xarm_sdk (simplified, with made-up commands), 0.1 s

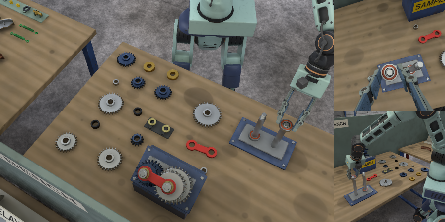R 549 228 193, 42 -21 -89, -46 -89 -1, 43. Base. Camera 1111 -132 1131, -52 -3 -85, -6 100 0
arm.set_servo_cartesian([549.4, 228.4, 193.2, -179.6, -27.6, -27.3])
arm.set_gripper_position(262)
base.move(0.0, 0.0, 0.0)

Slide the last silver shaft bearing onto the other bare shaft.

arm.set_servo_cartesian([549.3, 228.3, 176.0, -179.6, -27.6, -27.3])
arm.set_gripper_position(200)
base.move(0.0, 0.1, 0.0)
